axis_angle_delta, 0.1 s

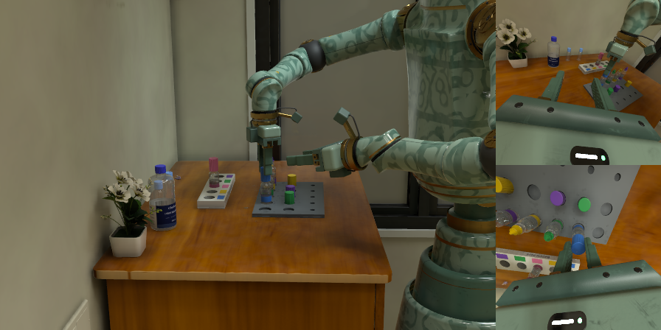R 486 -179 102, -1 0 -100, -23 97 0, 24. L 438 75 192, 70 -69 -20, -70 -71 0, 52. Base. Camera 666 1384 520, -8 -96 -25, -100 9 -2

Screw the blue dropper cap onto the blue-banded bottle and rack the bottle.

right position: -0.2 -0.1 -0.8; rotation: -0.02 0.00 -1.00 28.5; gripper: 1.4
left position: 0.1 0.0 0.0
base: 0.0 0.0 0.0
